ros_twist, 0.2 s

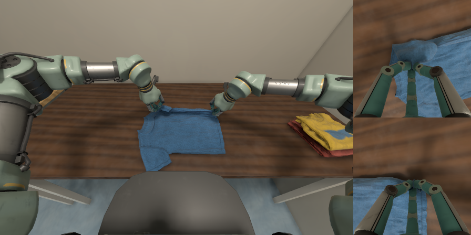R 590 -207 853, 42 15 -90, -54 -75 -37, 1, tips 0 -6 148, 7 7 148, -8 7 149. L 575 103 887, 27 -14 -95, 19 -96 19, 1, tips 0 8 147, 9 -5 146, -5 -5 147. Base. Head 0 45. Camera 107 -1 1285, 70 0 -71, 0 -100 0

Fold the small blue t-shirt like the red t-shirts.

right_twist: {linear: {x: -0.045, y: -0.004, z: -0.015}, angular: {x: -0.02, y: 0.06, z: 0.00}}
right_gripper: {position: 0.052}
right_thumb: {thumb_x: 0.000, thumb_y: 0.000, thumb_z: 0.000}
right_index: {index_x: 0.000, index_y: 0.000, index_z: 0.000}
right_middle: {middle_x: 0.000, middle_y: 0.000, middle_z: 0.000}
left_twist: {linear: {x: -0.105, y: -0.002, z: -0.040}, angular: {x: 0.00, y: 0.15, z: -0.04}}
left_gripper: {position: 0.046}
left_thumb: {thumb_x: 0.000, thumb_y: 0.000, thumb_z: 0.000}
left_index: {index_x: 0.000, index_y: 0.000, index_z: 0.000}
left_middle: {middle_x: 0.000, middle_y: 0.000, middle_z: 0.000}
cmd_vel: {linear: {x: 0.000, y: 0.000}, angular: {z: 0.00}}
head: {pan: 0.00, tilt: 0.00}
